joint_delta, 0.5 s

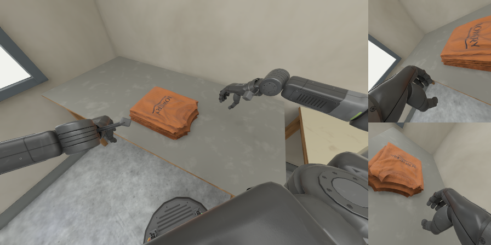R joints 76 93 -78 116 81 -41 11, 434 -403 168, 14 4 -99, 95 27 14, 38, tips 15 20 124, 21 74 125, 4 74 125, -12 74 122, -28 76 109. L joints 90 43 -97 127 38 -84 92, 458 128 147, 14 1 -99, -99 -6 -14, 38, tips 15 -20 125, 21 -73 125, 4 -73 125, -13 -74 122, -28 -76 109. Torso joints 289. Base. Head -22 48. Camera 85 -31 574, 59 -25 -77, -37 -93 2

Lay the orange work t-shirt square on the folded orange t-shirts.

done
